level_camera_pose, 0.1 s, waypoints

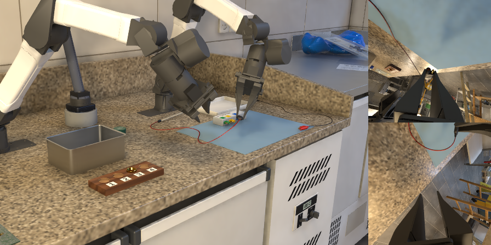R 47 304 1045, 58 77 25, 70 -64 33, 29. L 168 357 1230, -29 78 -55, 96 20 -21, 16. Camera 428, 1 30 95, 100 -2 0
R512576511558577525570436533029 L542589557471578445596520479016

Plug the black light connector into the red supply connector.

R519576525561571535567430525029 L534583551465569437592537490006
